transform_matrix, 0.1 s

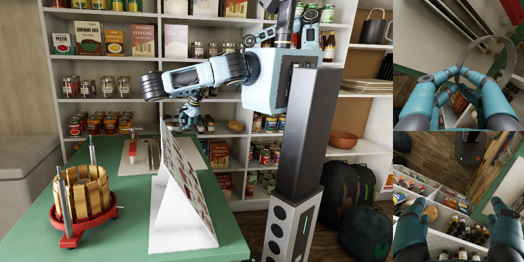R 376 -167 358, 0 0 -100, 0 100 0, 112, tips 19 -66 131, 19 66 131, -19 66 131, -19 -66 131. L 430 184 156, 37 6 -93, 92 14 38, 0, tips 18 5 131, 19 -7 130, -19 -7 130, -19 6 131. Base. Camera -520 825 507, 76 -57 -31, -59 -81 3
right matrix: -1.000 -0.001 -0.003 0.376 -0.001 1.000 0.001 -0.167 0.003 0.001 -1.000 0.358; gripper: 0.112; thumb: 0.019 -0.066 0.131; index: 0.019 0.066 0.131; middle: -0.019 0.066 0.131; ring: -0.019 -0.066 0.131
left matrix: -0.149 0.916 0.373 0.430 0.989 0.138 0.056 0.184 0.000 0.377 -0.926 0.156; gripper: 0.000; thumb: 0.018 0.005 0.131; index: 0.019 -0.007 0.130; middle: -0.019 -0.007 0.130; ring: -0.019 0.006 0.131
base: 0.000 0.000 0.000

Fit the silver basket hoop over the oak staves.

right matrix: -1.000 -0.001 -0.002 0.376 -0.001 1.000 0.001 -0.167 0.002 0.001 -1.000 0.358
left matrix: -0.289 0.885 0.366 0.432 0.957 0.266 0.112 0.208 0.002 0.383 -0.924 0.195; thumb: 0.019 -0.023 0.112; index: 0.019 0.030 0.100; middle: -0.019 0.031 0.099; ring: -0.019 -0.032 0.098
